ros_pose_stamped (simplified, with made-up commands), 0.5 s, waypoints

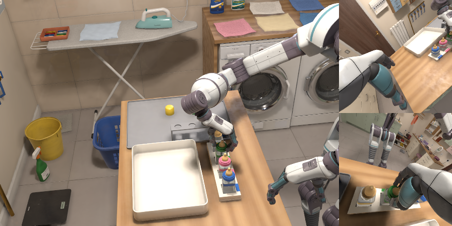R 564 -169 125, 0 -2 -100, -74 67 -1, 43, tips 21 27 153, 30 91 155, 5 89 154. L 600 354 351, 1 0 -100, -87 50 0, 119, tips 21 14 152, 30 -130 154, 6 -130 154. Base. Camera 1194 942 1268, -27 -75 -60, -92 38 -6
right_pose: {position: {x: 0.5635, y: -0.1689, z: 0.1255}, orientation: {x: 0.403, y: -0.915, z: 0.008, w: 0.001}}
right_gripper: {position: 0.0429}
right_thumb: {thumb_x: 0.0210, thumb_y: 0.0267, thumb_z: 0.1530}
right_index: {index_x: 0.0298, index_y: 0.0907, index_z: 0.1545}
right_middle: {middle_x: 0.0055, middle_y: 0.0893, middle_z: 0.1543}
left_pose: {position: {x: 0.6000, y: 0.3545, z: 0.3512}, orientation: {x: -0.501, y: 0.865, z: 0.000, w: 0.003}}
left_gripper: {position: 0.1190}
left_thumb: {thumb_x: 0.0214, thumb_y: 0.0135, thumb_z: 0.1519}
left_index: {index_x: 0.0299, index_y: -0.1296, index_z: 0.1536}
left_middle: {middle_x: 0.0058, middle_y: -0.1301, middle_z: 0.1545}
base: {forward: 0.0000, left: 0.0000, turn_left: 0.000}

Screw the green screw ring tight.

right_pose: {position: {x: 0.5624, y: -0.1707, z: 0.1232}, orientation: {x: -0.116, y: -0.993, z: 0.005, w: 0.002}}
right_gripper: {position: 0.0279}
right_thumb: {thumb_x: 0.0222, thumb_y: 0.0435, thumb_z: 0.1500}
right_index: {index_x: 0.0297, index_y: 0.0781, index_z: 0.1526}
right_middle: {middle_x: 0.0064, middle_y: 0.0829, middle_z: 0.1532}
left_pose: {position: {x: 0.5993, y: 0.3534, z: 0.3519}, orientation: {x: -0.501, y: 0.865, z: 0.000, w: 0.004}}
base: {forward: 0.0000, left: 0.0001, turn_left: 0.000}
